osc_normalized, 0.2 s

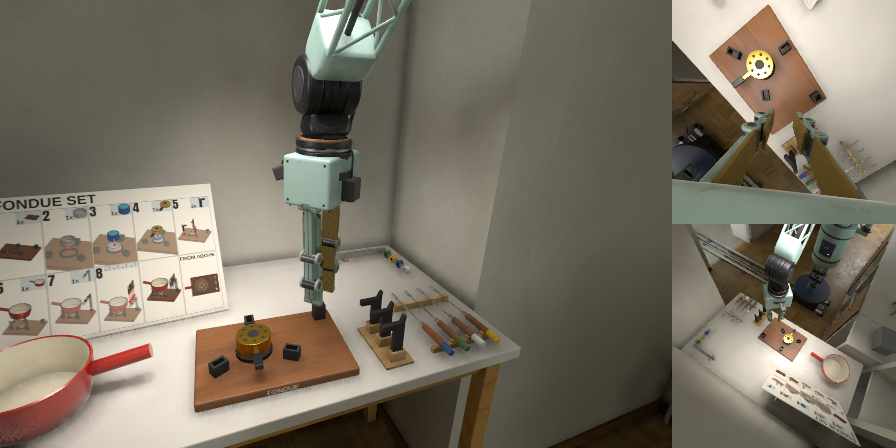R 1011 23 870, 1 1 -100, 69 -72 0, 39. Camera 462 223 1200, 87 -36 -34, -37 -93 3

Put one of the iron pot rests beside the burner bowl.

[-0.064, -0.305, 0.083, 0.004, -0.002, 0.414, 0.65]
